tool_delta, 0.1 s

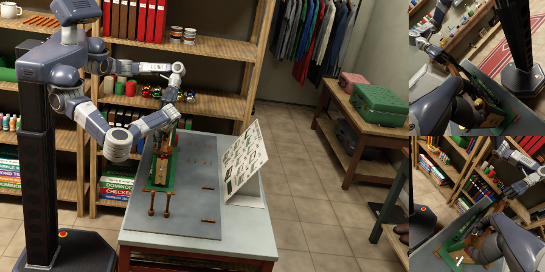R -83 881 1546, 0 100 0, -26 0 97, 29, tips 15 25 124, 23 69 125, 7 71 125, -10 40 65, -21 39 59. L -83 881 1896, 0 100 0, 26 0 97, 28, tips 15 -27 124, 23 -70 125, 6 -71 125, -10 -40 65, -21 -39 59. Base. Camera 1114, 7 46 89, 99 -14 0

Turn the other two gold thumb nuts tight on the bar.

R500500500500500500496t500501501i500497500m500497501r500500501l500500501 L500500500500500500495t500500501i499503499m500503501r500500501l500500501 B500500500
